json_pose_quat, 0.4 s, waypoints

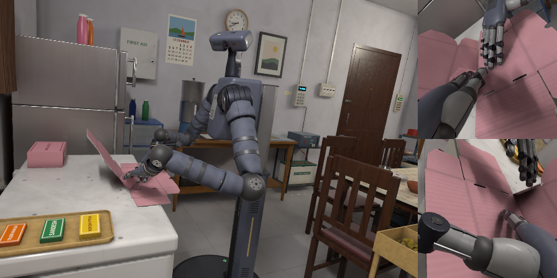R 376 16 834, 2 2 -100, 37 93 2, 96, tips 122 1 32, 27 144 96, 5 157 98, -17 146 96, -39 125 83. L 384 265 873, 7 -12 -99, -49 86 -13, 29, tips 55 -104 74, 27 -144 97, 4 -153 103, -18 -144 97, -40 -121 88. Base. Camera 313 1218 1281, -15 -97 -19, -99 13 10
{"right": {"position": [0.376, 0.016, 0.834], "rotation": [0.007, 0.189, 0.982, 0.009], "gripper": 0.096, "thumb": [0.122, 0.001, 0.032], "index": [0.027, 0.144, 0.096], "middle": [0.005, 0.157, 0.098], "ring": [-0.017, 0.146, 0.096], "little": [-0.039, 0.125, 0.083]}, "left": {"position": [0.384, 0.265, 0.873], "rotation": [0.018, -0.258, 0.964, -0.065], "gripper": 0.029, "thumb": [0.055, -0.104, 0.074], "index": [0.027, -0.144, 0.097], "middle": [0.004, -0.153, 0.103], "ring": [-0.018, -0.144, 0.097], "little": [-0.040, -0.121, 0.088]}, "base": [0.000, 0.000, 0.000]}

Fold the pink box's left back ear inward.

{"right": {"position": [0.375, 0.013, 0.826], "rotation": [-0.003, 0.187, 0.982, -0.018], "thumb": [0.122, 0.001, 0.031], "index": [0.026, 0.141, 0.099], "middle": [0.006, 0.144, 0.112], "ring": [-0.018, 0.145, 0.097], "little": [-0.039, 0.125, 0.084]}, "left": {"position": [0.380, 0.231, 0.875], "rotation": [0.005, -0.389, 0.921, -0.013], "gripper": 0.030, "thumb": [0.055, -0.105, 0.074], "index": [0.027, -0.143, 0.097], "middle": [0.005, -0.156, 0.100], "little": [-0.040, -0.123, 0.084]}}
